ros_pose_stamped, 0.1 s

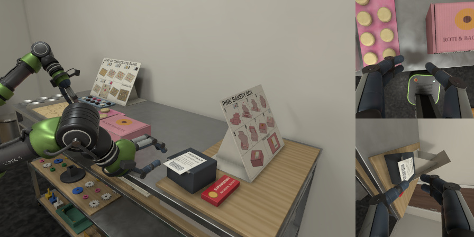R 510 -388 149, 95 3 -31, 31 0 95, 24, tips 0 -21 146, 12 20 147, -12 20 147. L 491 203 157, 34 0 -94, 0 -100 0, 44, tips 0 31 146, 12 -30 146, -12 -30 146. Base. Camera 190 -832 463, 62 70 -35, 76 -65 2
right_pose: {position: {x: 0.5100, y: -0.3879, z: 0.1489}, orientation: {x: 0.564, y: 0.580, z: 0.424, w: 0.407}}
right_gripper: {position: 0.0235}
right_thumb: {thumb_x: 0.0000, thumb_y: -0.0207, thumb_z: 0.1457}
right_index: {index_x: 0.0115, index_y: 0.0197, index_z: 0.1467}
right_middle: {middle_x: -0.0115, middle_y: 0.0201, middle_z: 0.1467}
left_pose: {position: {x: 0.4915, y: 0.2028, z: 0.1574}, orientation: {x: 0.985, y: -0.002, z: 0.175, w: 0.002}}
left_gripper: {position: 0.0440}
left_thumb: {thumb_x: 0.0000, thumb_y: 0.0310, thumb_z: 0.1457}
left_index: {index_x: 0.0115, index_y: -0.0298, index_z: 0.1464}
left_middle: {middle_x: -0.0115, middle_y: -0.0303, middle_z: 0.1465}
base: {forward: 0.0000, left: 0.0000, turn_left: 0.000}

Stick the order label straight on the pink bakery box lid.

right_pose: {position: {x: 0.5100, y: -0.3878, z: 0.1332}, orientation: {x: 0.565, y: 0.580, z: 0.424, w: 0.406}}
right_thumb: {thumb_x: 0.0000, thumb_y: -0.0200, thumb_z: 0.1458}
right_index: {index_x: 0.0115, index_y: 0.0195, index_z: 0.1467}
right_middle: {middle_x: -0.0115, middle_y: 0.0202, middle_z: 0.1467}
left_pose: {position: {x: 0.4915, y: 0.2028, z: 0.1408}, orientation: {x: 0.985, y: -0.002, z: 0.175, w: 0.002}}
left_gripper: {position: 0.0438}
left_thumb: {thumb_x: 0.0000, thumb_y: 0.0310, thumb_z: 0.1448}
left_index: {index_x: 0.0115, index_y: -0.0298, index_z: 0.1462}
left_middle: {middle_x: -0.0115, middle_y: -0.0303, middle_z: 0.1467}
base: {forward: 0.0001, left: -0.0001, turn_left: 0.000}
